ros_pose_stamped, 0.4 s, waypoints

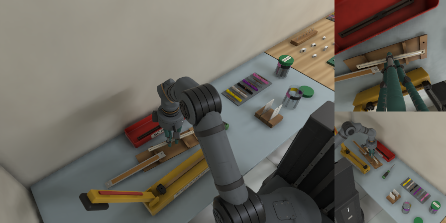R 95 -494 42, -1 0 -100, -95 -31 1, 23. Base. Camera 452 -4 924, -38 -54 -75, -80 60 -4
pose: {position: {x: 0.0947, y: -0.4944, z: 0.0415}, orientation: {x: 0.810, y: -0.586, z: -0.004, w: 0.001}}
gripper: {position: 0.0226}
base: {forward: 0.0000, left: 0.0000, turn_left: 0.000}

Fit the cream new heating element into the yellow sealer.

pose: {position: {x: 0.1241, y: -0.3904, z: 0.1003}, orientation: {x: 0.854, y: -0.521, z: 0.005, w: -0.003}}
gripper: {position: 0.0189}
base: {forward: -0.0001, left: 0.0000, turn_left: 0.000}
